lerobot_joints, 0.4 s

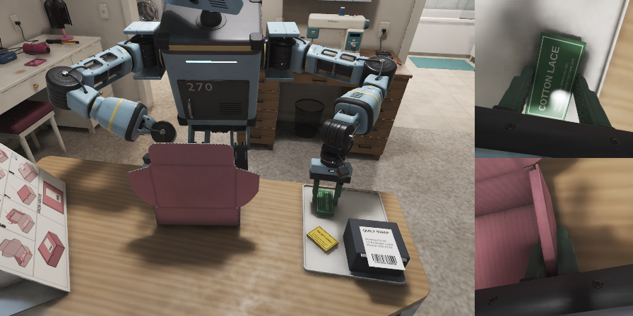R joints 113 32 -113 114 40 -71 98, 538 -127 26, 60 -1 -80, -1 -100 1, 9. L joints 110 65 -100 106 77 -66 34, 512 357 27, 23 -4 -97, -18 -98 -1, 50. Torso joints 434. Base. Camera 1178 97 669, -80 -1 -59, -1 100 1
{"right_j1.pos": 113.2, "right_j2.pos": 32.1, "right_j3.pos": -112.7, "right_j4.pos": 113.9, "right_j5.pos": 40.3, "right_j6.pos": -70.6, "right_j7.pos": 98.0, "right_grip.pos": 8, "left_j1.pos": 109.5, "left_j2.pos": 64.9, "left_j3.pos": -100.4, "left_j4.pos": 105.9, "left_j5.pos": 76.5, "left_j6.pos": -66.0, "left_j7.pos": 33.9, "left_grip.pos": 45, "t1.pos": 433.9, "forward.pos": 0.0, "left.pos": 0.0, "turn_left.pos": 0.0}

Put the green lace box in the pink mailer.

{"right_j1.pos": 112.5, "right_j2.pos": 31.8, "right_j3.pos": -113.3, "right_j4.pos": 114.0, "right_j5.pos": 38.0, "right_j6.pos": -71.2, "right_j7.pos": 99.2, "right_grip.pos": 0, "left_j1.pos": 112.6, "left_j2.pos": 65.8, "left_j3.pos": -97.6, "left_j4.pos": 107.2, "left_j5.pos": 79.5, "left_j6.pos": -71.0, "left_j7.pos": 33.0, "left_grip.pos": 34, "t1.pos": 433.7, "forward.pos": 0.1, "left.pos": 0.0, "turn_left.pos": 0.0}
